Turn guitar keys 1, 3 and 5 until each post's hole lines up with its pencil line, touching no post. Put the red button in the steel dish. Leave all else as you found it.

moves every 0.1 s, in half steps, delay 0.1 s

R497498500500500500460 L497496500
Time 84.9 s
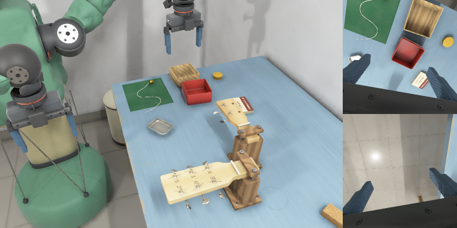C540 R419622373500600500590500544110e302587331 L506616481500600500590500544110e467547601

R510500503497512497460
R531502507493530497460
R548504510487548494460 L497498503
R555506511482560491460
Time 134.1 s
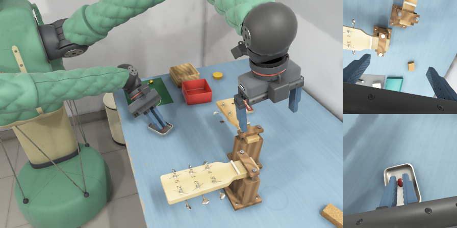C540 R486664429556570455438500422012e373582369 L550602367519598506594480529110e503548486

hold
R497498500500500500508
hold
hold
hold
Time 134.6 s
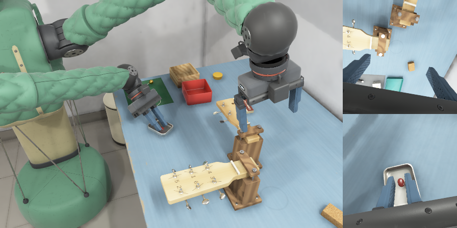C540 R486664429556570455438500422020e373582369 L550602367519598506594480529110e503548486

R495486503
R491464508
R484440513500500500540
R477422515500500500540e486464502
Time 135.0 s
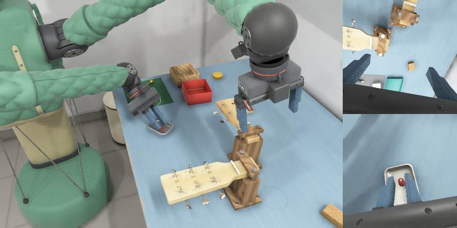C540 R486663430556570455438500421020e372581368 L550602367519598506594480529110e503548486

R475414518500500500540e483458502
R474414520500500500540e483460502
R475418518500500500540e484468500
R476426517500502500540e487470503
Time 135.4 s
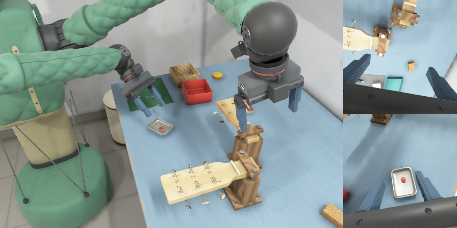C540 R481646433556570456438500421064e368571369 L550602367519598506594480529110e503548486

R479434516500500500525e489474504
R482444513500500500500e490480502
R486456512
R492478507
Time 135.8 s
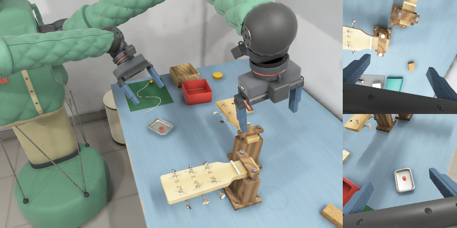C540 R477632436556570456438500421110e365563369 L550602367519598506594480529110e503548486

R496492502
hold
hold
hold
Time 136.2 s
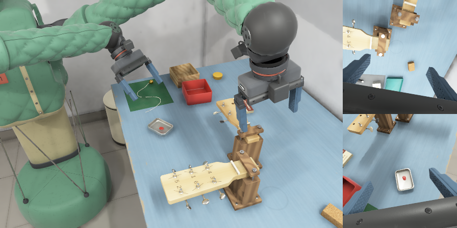C540 R476630437556570456438500422110e364562370 L550602367519598506594480529110e503548486

hold
hold
hold
hold
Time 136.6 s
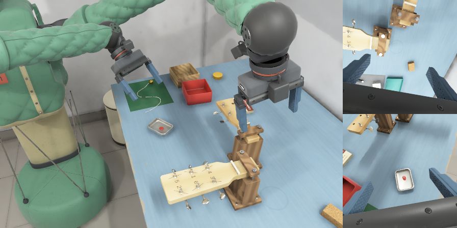C540 R476630437556570456438500422110e364562370 L550602367519598506594480529110e503548486

hold
hold
hold
hold
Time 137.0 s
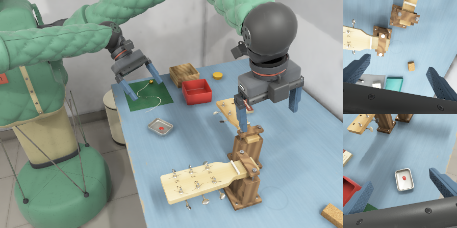C540 R476630437556570456438500422110e364562370 L550602367519598506594480529110e503548486

done
